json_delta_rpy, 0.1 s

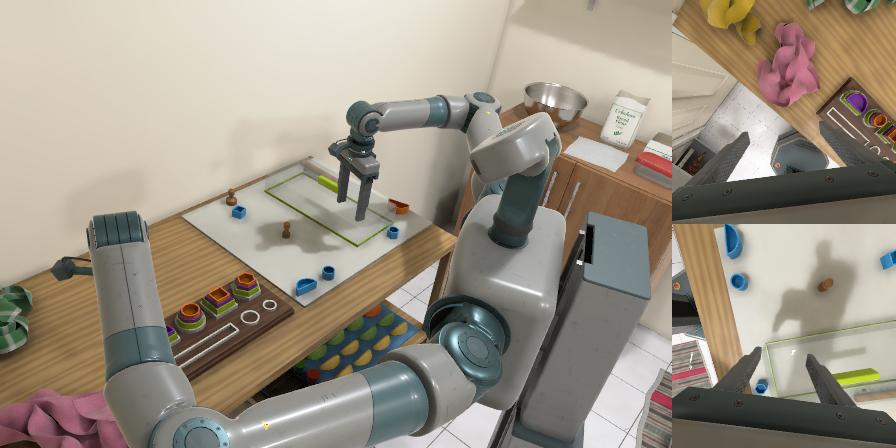R 447 -413 113, 0 0 -100, 79 -62 0, 82. L 553 368 226, -1 0 -100, 48 -88 0, 128. Base. Camera 86 917 1023, 23 -78 -58, -93 -36 11

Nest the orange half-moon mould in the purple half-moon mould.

{"right": {"position": {"x": -8.8, "y": -22.6, "z": 0.1}, "rotation": {"roll": 0.2, "pitch": -0.1, "yaw": 3.1}}}
